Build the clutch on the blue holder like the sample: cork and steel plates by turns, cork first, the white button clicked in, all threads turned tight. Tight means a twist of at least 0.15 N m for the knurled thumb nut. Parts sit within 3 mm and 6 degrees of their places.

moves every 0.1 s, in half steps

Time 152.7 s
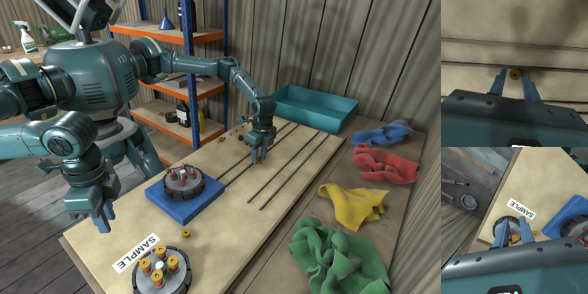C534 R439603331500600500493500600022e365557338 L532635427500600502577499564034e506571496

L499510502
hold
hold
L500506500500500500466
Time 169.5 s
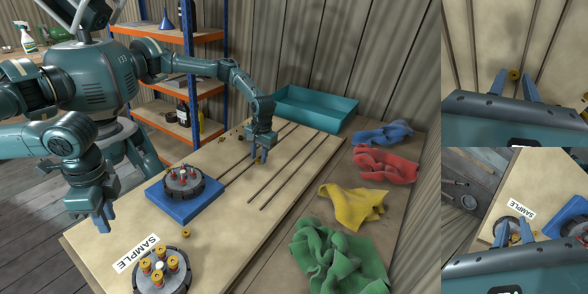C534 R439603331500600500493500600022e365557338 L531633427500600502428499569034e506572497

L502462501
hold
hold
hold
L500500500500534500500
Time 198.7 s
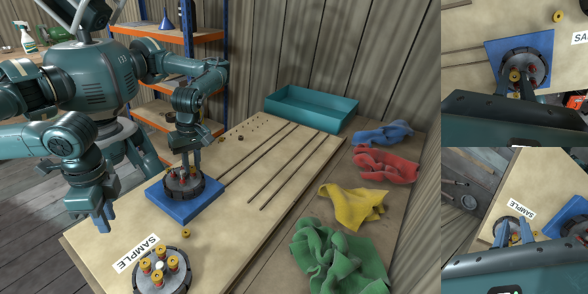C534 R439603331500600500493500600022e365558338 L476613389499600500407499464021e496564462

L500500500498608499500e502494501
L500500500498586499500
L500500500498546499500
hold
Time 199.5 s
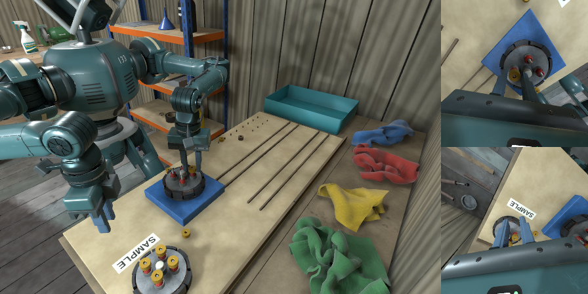C534 R439603331500600500493500600022e365558338 L476613389500600499401500511028e496563462

L500500500500500500500
L502494501
L502464508
L506436520500494500506
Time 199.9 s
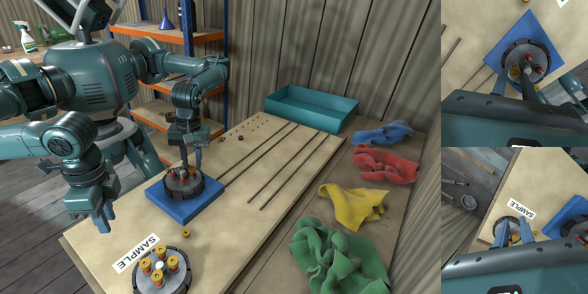C534 R439603331500600500493500600022e365558338 L476611389500600500401500511028e496562463

L515450556499468502500
L524486590501440503500
L529516602501422503500e542506601
L526526596502414501500
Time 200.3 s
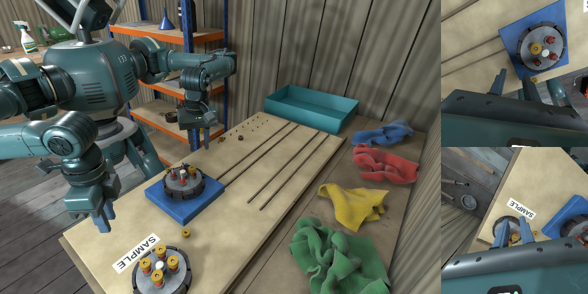C534 R439603331500600500493500600022e365558338 L481606407500600499405499469034e503560477

L520530585502412501500
L521530581502414501500
L521528576502414501500
L521526574502414501500
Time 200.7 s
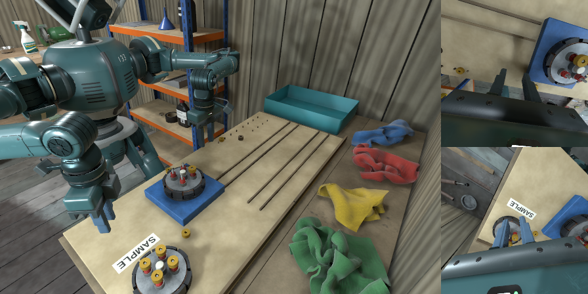C534 R439603331500600500493500600022e365557338 L486612424500600499441499419034e506563495

L520524571501414503500e503506575
L520524571501414503500
L519524573502414501500
L519526575502414501500
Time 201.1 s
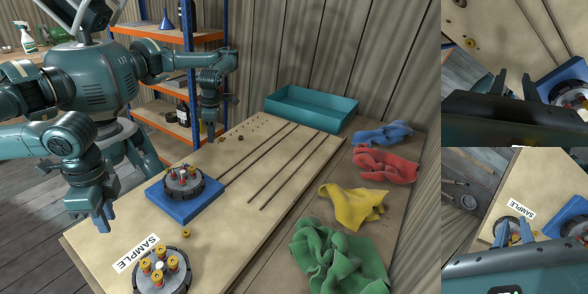C534 R439603331500600500493500600022e365558338 L490617438500600499499499400034e506565511

L520528578502414501500
L523528582502414501500
L524530587500414500500e471498593
L525534593500418500500
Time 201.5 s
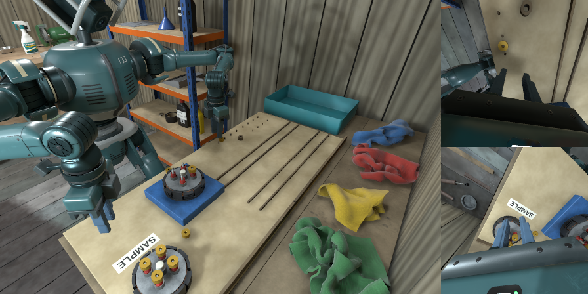C534 R439603331500600500493500600022e365558338 L494623456501600499557499418034e502567529

L523538582500436500500
L518538563502456501500
L510524534502478501500
L503510514
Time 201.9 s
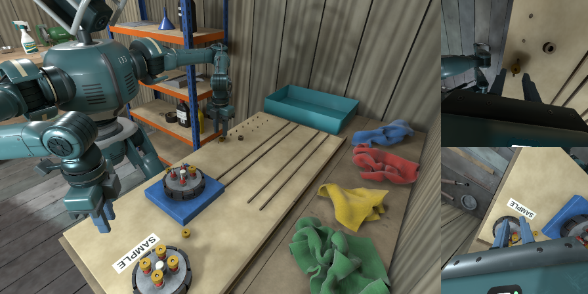C534 R439603331500600500493500600022e365558338 L497630467500600500577499436034e495567542

hold
hold
L503514499
L507528500
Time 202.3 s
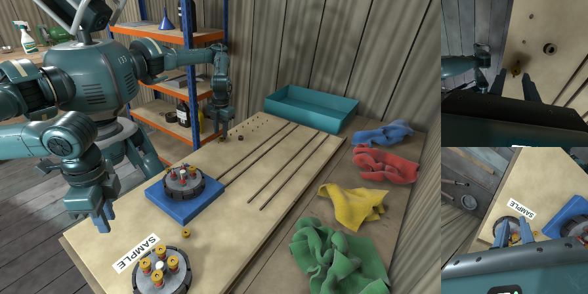C534 R439603331500600500493500600022e365558338 L497631467500600500577500436034e495567542

L506534501
L503528499
L500518500
L500510500
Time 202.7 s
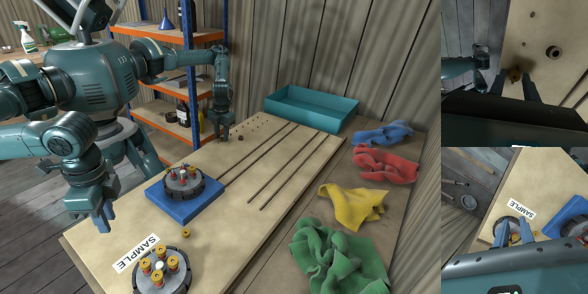C534 R439603331500600500493500600022e365558338 L498636467500600500577500436034e495569542

hold
hold
L500500500500500500466
hold
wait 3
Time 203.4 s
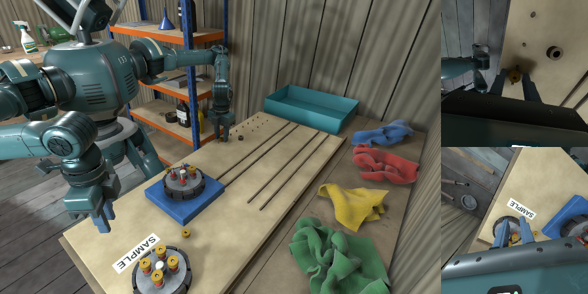C534 R439603331500600500493500600022e365558338 L498637467500600500577500436031e495569542

hold
hold
hold
hold
hold
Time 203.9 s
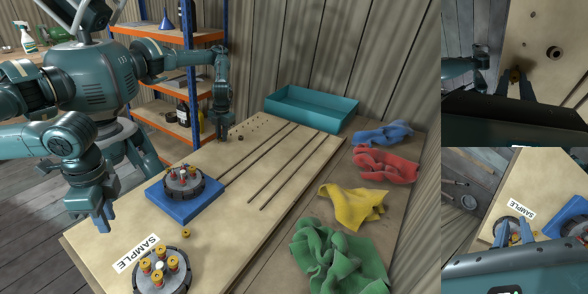C534 R439603331500600500493500600022e365558338 L498637467500600500577500436021e495569542

L499458497
L496420491500494500500
L484402465500472500500
L470414437500446500500
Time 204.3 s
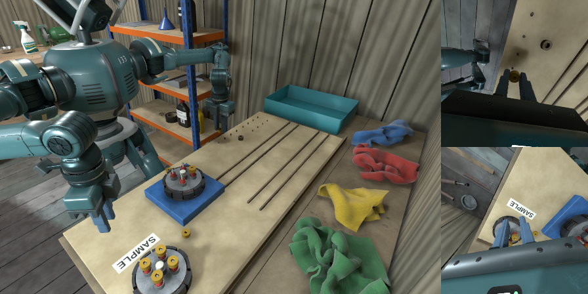C534 R439603332500600500493500600022e365558338 L497624464501600500582499442021e497566540

L461440418499426502500e540486416
L460468412501416503500e538488404
L460484417501410503500
L462488420499408502500
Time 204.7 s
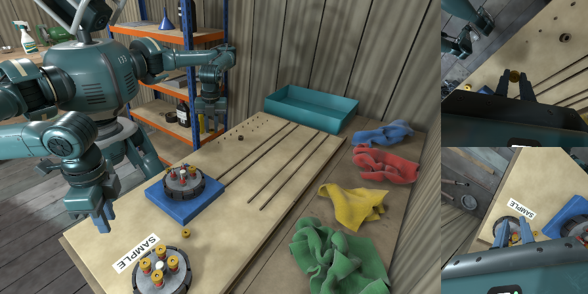C534 R439603331500600500493500600022e365558338 L489615447500600501600500495021e504564521

L464486424499408502500
L467486428499408502500
L467486431499408502500
L467488431499408502500e501488421
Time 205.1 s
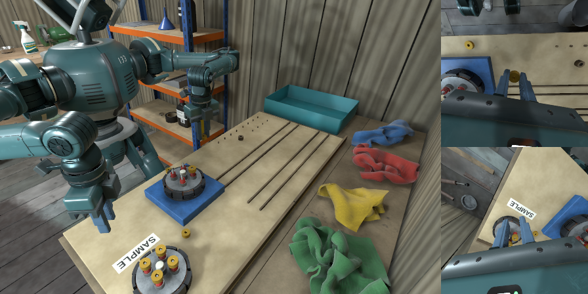C534 R439603331500600500493500600022e365558338 L482612432500600500582500557021e507564503

L467488431500408500500
L467488431500410500500
L466488430500410500500
L467486428497408501500
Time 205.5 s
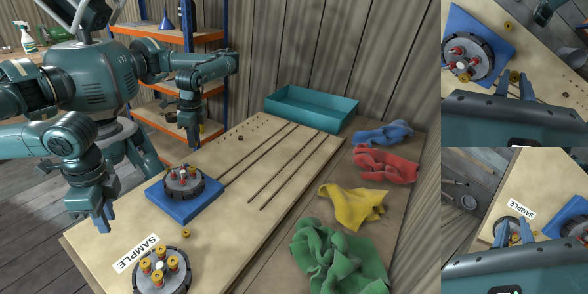C534 R439603331500600500493500600022e365558338 L475610418500600501532499595021e505562487

L466486425497408501500e479486426
L464484421500410500500e472480419
L458484411500410500500
L457486406500414500500
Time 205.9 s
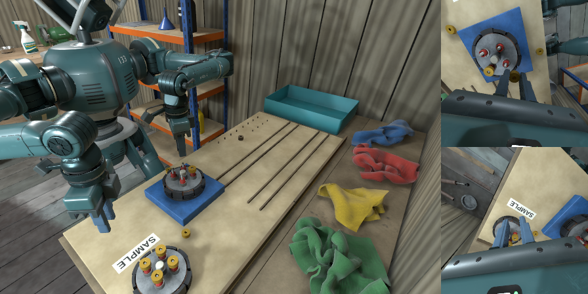C534 R439603331500600500493500600022e365558338 L466606399500600500461500592021e499559469

L461506418498432499500
L470522437498456499500
L485520467498478499500
L496508488
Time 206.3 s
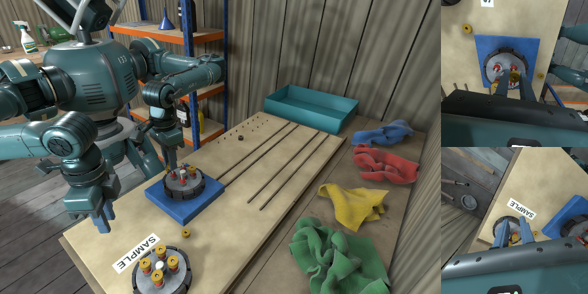C534 R439603331500600500493500600022e365558338 L461609388501600501437500578021e492559456

hold
hold
L502504501499500502500
L503508499500500504500
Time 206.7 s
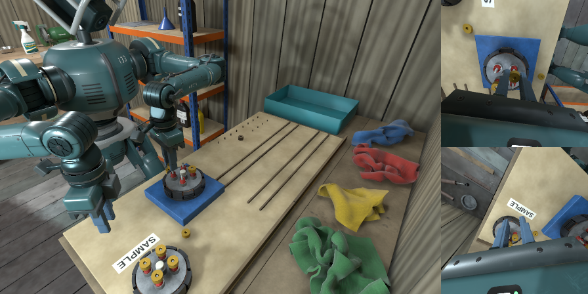C534 R439603331500600500493500600022e365558338 L461610388500600500436501577021e492560457

L503512499
L502514501
L500514500
L500514500
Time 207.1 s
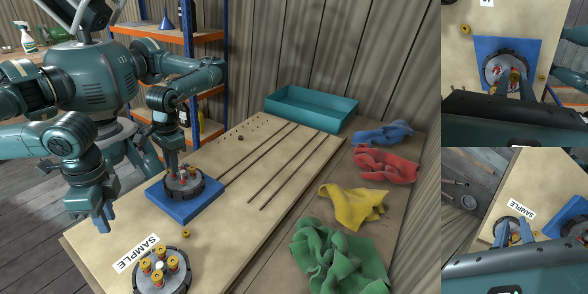C534 R439603331500600500493500600022e365558338 L461612387499600500437500577021e492562457

hold
hold
L501504503500548500500
L501504503499598497500e500496500
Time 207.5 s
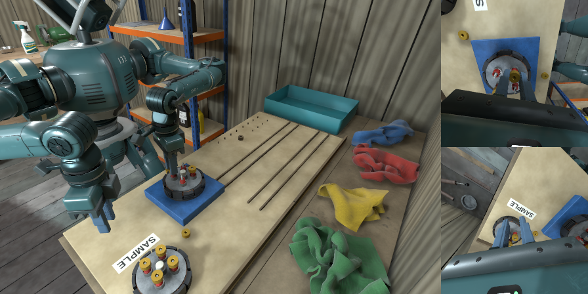C534 R439603331500600500493500600022e365558338 L461613388499600500454500589021e492562457

L501504503499622497500
L501504503498624499500
L501504503498622499500
L502504501498622499500e500496500
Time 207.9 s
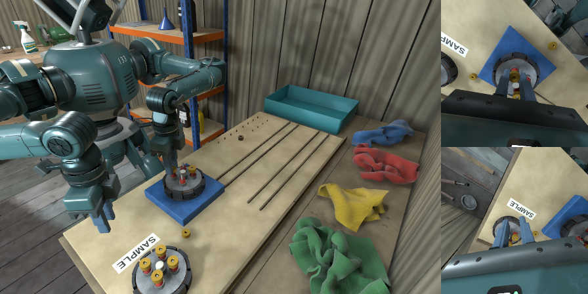C534 R439603331500600500493500600022e365558338 L461613388499600500538500592021e492562457

L502504501498624499500
L502504501498624499500
L502504501498624499500
L502504501497624498500
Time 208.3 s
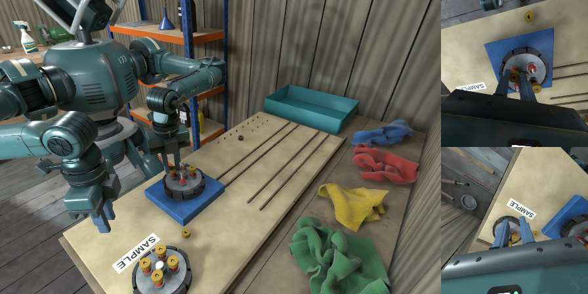C534 R439603331500600500493500600022e365558338 L462613388499600500595501531021e492562457

L500504500497626498500e500498500
L501504498498626499500
L501504498500624500500
L500504500498624499500
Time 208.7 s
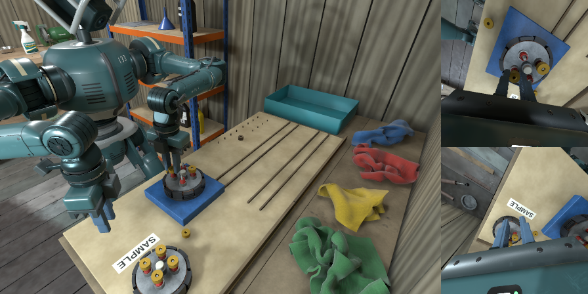C534 R439603331500600500493500600022e365558338 L462613388499600500590501456021e492562457

L498504499498624499500e501500498
L498504499498624499500
L498504499499624497500
L498504499498626499500
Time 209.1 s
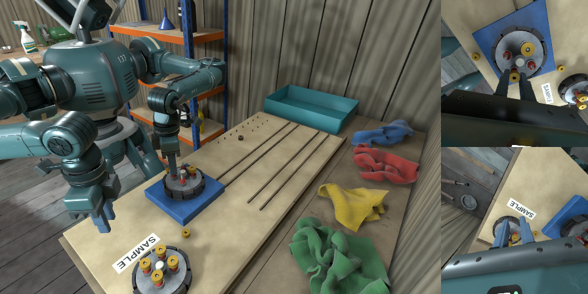C534 R439603331500600500493500600022e365557338 L462613388499600500514500401021e492562457

L498504499498624499500e502498501
L497504501498624499500
L497504501497624498500
L497504501498624499500
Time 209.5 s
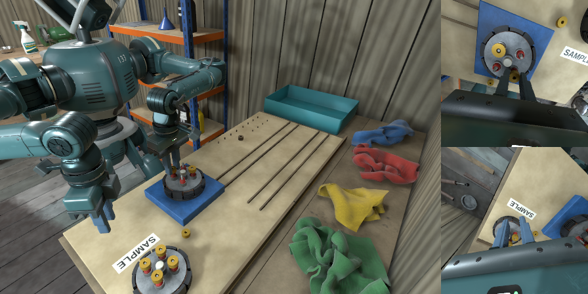C534 R439603331500600500493500600022e365557338 L462613387500600500433500426021e492562457

L497504501498624499500e502500501
L497504501498624499500
L498504503498626499500
L498504503500618500500
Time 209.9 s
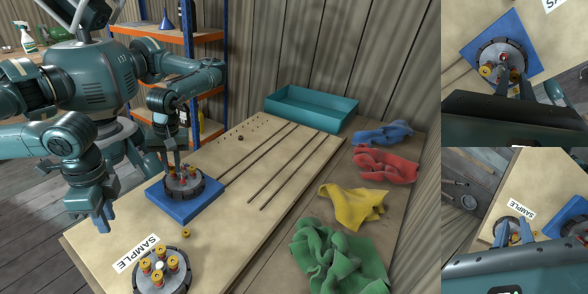C534 R439603331500600500493500600022e365558338 L462613387500600499400500504021e492563457

L498504503500576500500
hold
hold
hold
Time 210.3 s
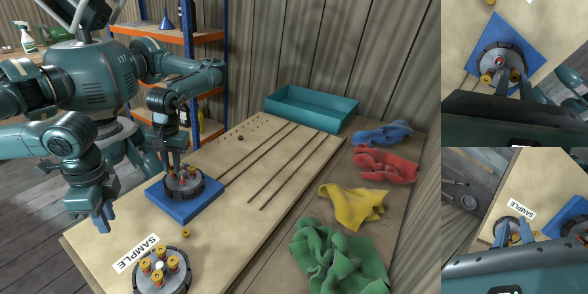C534 R439603331500600500493500600022e365557338 L462613387499600499403499526021e492563457

L501504503502452501510e502494501
L501504503502402501507
L502500501502376501500
L500498500502374501500e502500501
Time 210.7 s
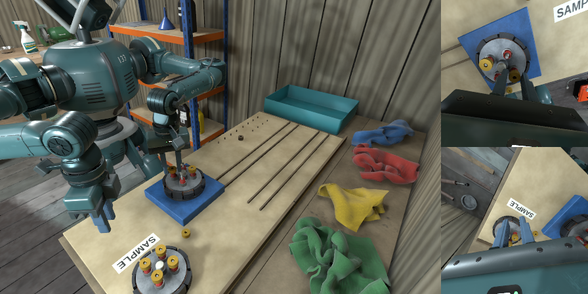C534 R439603331500600500493500600022e365557338 L462614388499600500408499461028e492563457

L500500500502374501500
L500500500502374501500e501498498
L500500500502374501500
L500500500500374500500e501498498
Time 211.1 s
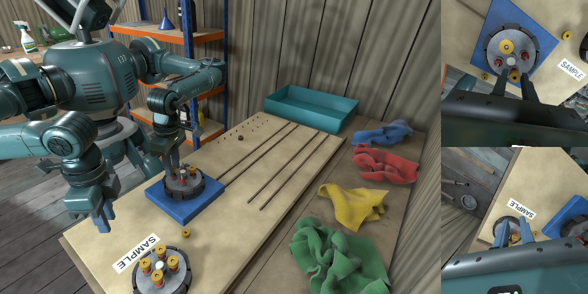C534 R439603331500600500493500600022e365558338 L462614388499600500462500407028e492563457

L500500500500374500500
L500500500502374501500e502496501
L500500500501374503500
L500500500501374503500
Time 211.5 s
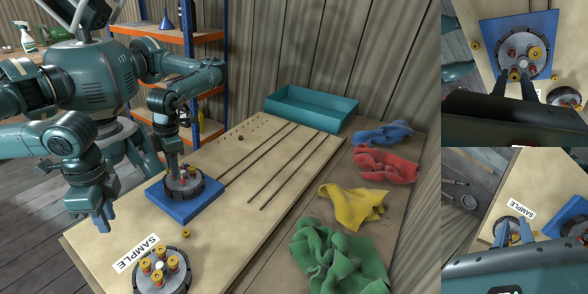C534 R439603331500600500493500600022e365557338 L462614388500600500549500413028e492562457

L500500500502374501500e501500498
L500500500502374501500
L498500499502374501500e499496497
L500500500501374503500
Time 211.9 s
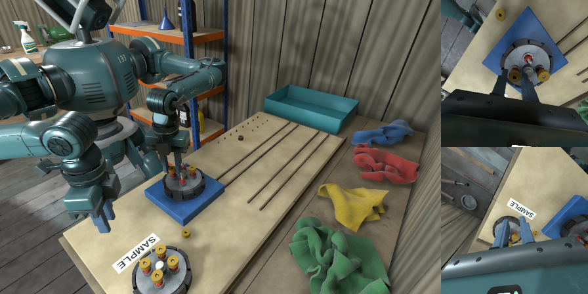C534 R439603331500600500493500600022e365557338 L462614388500600500600500494028e492562457

L500500500502374501500
L500500500502374501500e502498501
L500500500502374501500
L500500500500374500500
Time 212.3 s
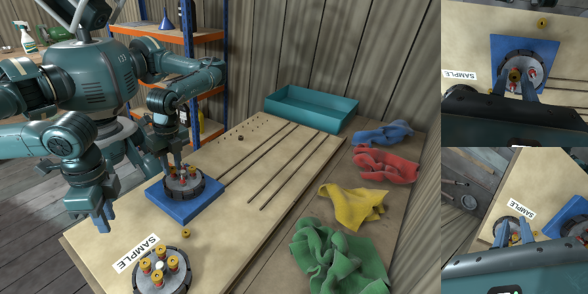C534 R439603331500600500493500600022e365557338 L462614388500600500567500575028e492562457

L500500500501374503500e502498501
L500500500501374503472
L502500501502374501500
Re500502500 L500500500502390501500e500498500
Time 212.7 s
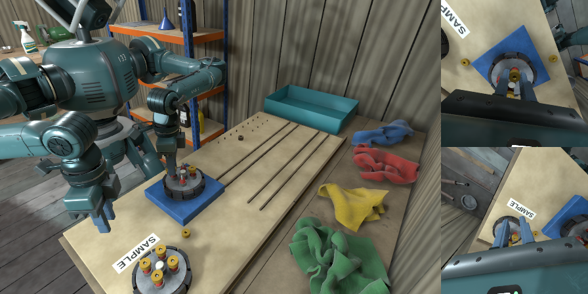C534 R439603331500600500493500600022e365557338 L462613388499600500484500599022e492562457

L500500500500474500500
L500500500498564499500
L500500500498614499500
L500500500498626499500
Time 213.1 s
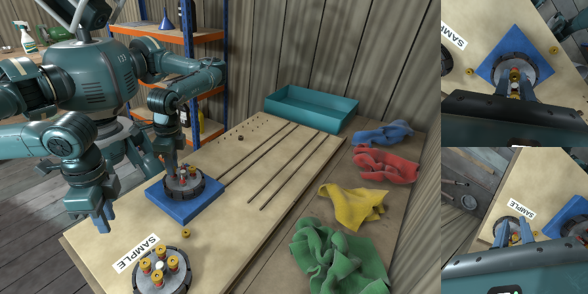C534 R439603331500600500493500600022e365557338 L462613388499600500526500596021e492562457

L500500500498626499500e502498501
L500500500498626499500
L500500500498626499500
L500500500498626499500e502500501
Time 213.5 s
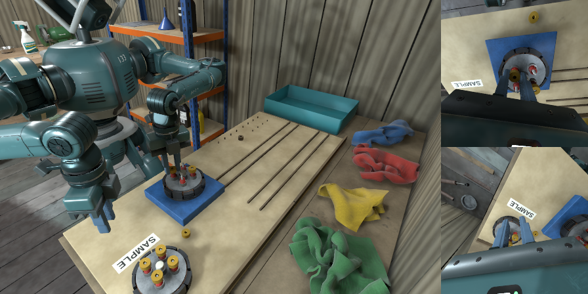C534 R439603331500600500493500600022e365557338 L462613388499600501587500549021e492563457

L499500502498626499500
L499500502498626499500
L500500500498626499500e503498502
L500500500498626499500
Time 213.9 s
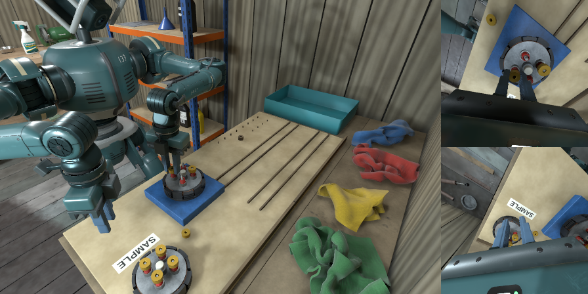C534 R439603331500600500493500600022e365557338 L462614388499600500588501453021e492563457

L500500500498626499500
L500500500497628498500
L500500500497626498500e503498502
L502500501497626498500
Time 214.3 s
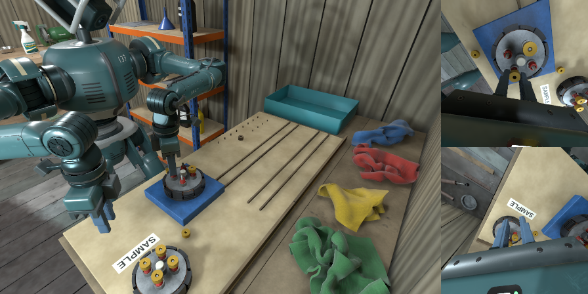C534 R439603331500600500493500600022e365558338 L462614388499600500518501402021e492563457

L502500501497626498500
L500500500497626498500e503498502
L500500500498626499500
L500500500498626499500
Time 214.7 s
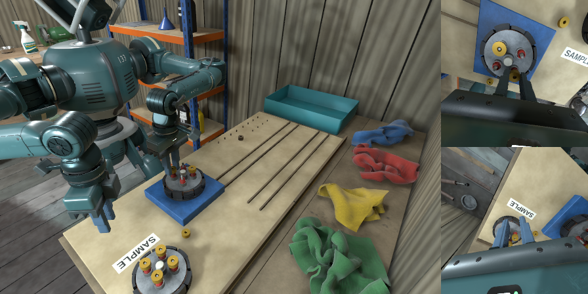C534 R439603331500600500493500600022e365558338 L462614388499600500443500418021e492562457

L500500500498626499500
L500500500498626499500e503498502
L500500500498628499500
L500500500498620499500
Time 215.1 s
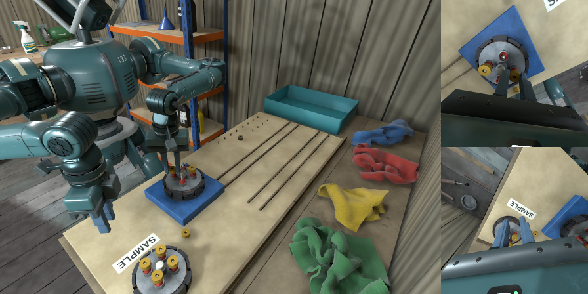C534 R439603331500600500493500600022e365558338 L462614388500600501400499504021e492563457

L500498500498576499500
L500498500498530499500
hold
hold
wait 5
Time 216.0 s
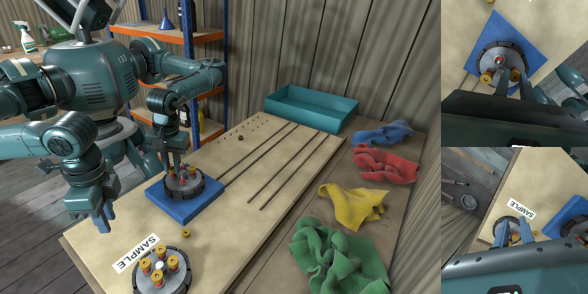C534 R439603331500600500493500600022e365558338 L462614388500600500404500527021e492563457

L500498500500450500510e502494501
L500498500500400500506
L500498500500376500500
L500500500501374503500e502498501
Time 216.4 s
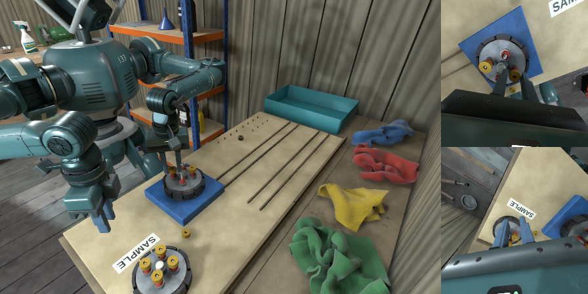C534 R439603331500600500493500600022e365558338 L462613388500600500404500471027e492563457

L500500500501376503500
L500500500502374501500
L500500500502374501500e501500498
L500500500502374501500
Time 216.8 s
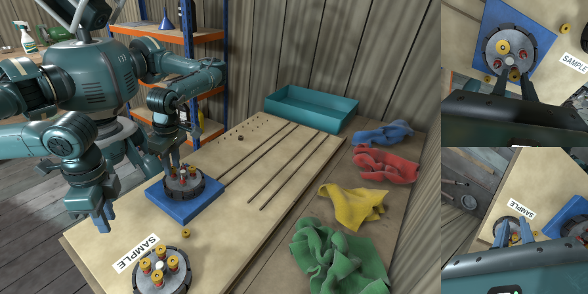C534 R439603331500600500493500600022e365558338 L462613388499600500462500407027e492563457

L500500500502374501500
L500500500502374501500e501498498
L500500500502374501500
L500500500500374500500
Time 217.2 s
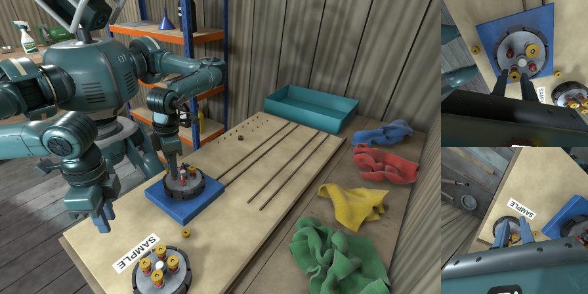C534 R439603331500600500493500600022e365557338 L462613388499600500549500413027e492562457

L500500500502374501500e502498501
L500500500502374501500
L500500500502374501500
L500500500499374502500e502498501
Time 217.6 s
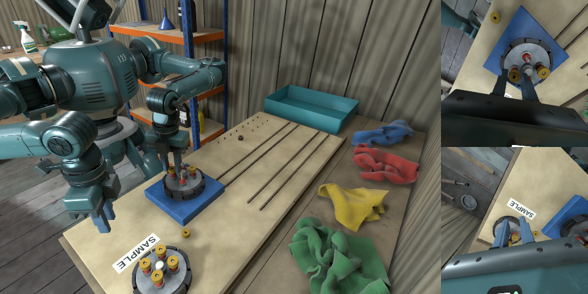C534 R439603331500600500493500600022e365557338 L462613388500600500599500483027e492562457

L500500500499374502500
L500500500502374501500
Re500502500 L500502500502374501500e498498499
L501500498502374501500
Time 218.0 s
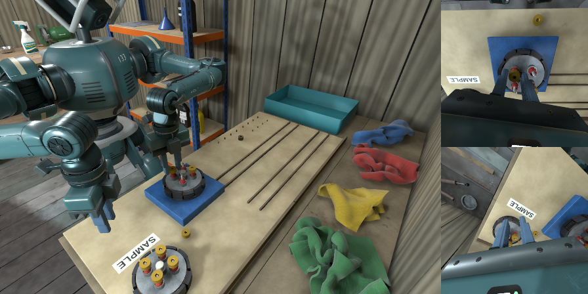C534 R439603331500600500493500600022e365557338 L462613388500600500575500567027e492562457

L500500500501374503500
Re502500501 L500500500501374503472e502498501
L500500500502374501500
L500498500500390500500
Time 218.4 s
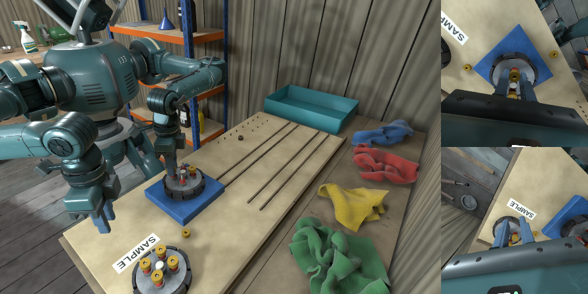C534 R439603331500600500493500600022e365558338 L462614388499600500506500600023e492562457

L500498500500474500500
L500498500498564499500e499496497
L500498500498616499500
L500498500498626499500
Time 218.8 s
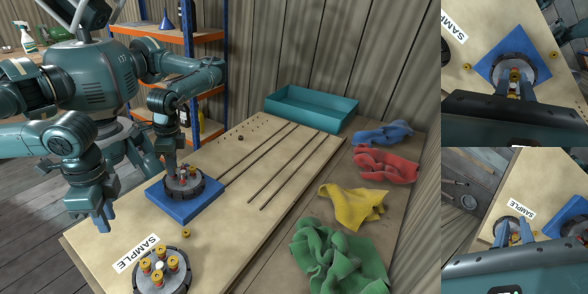C534 R439603331500600500493500600022e365556338 L462614388499600500516500599022e492562457

L500498500498626499500
Re502500501 L500498500498626499500e502496501
L500498500498626499500
L500498500498626499500
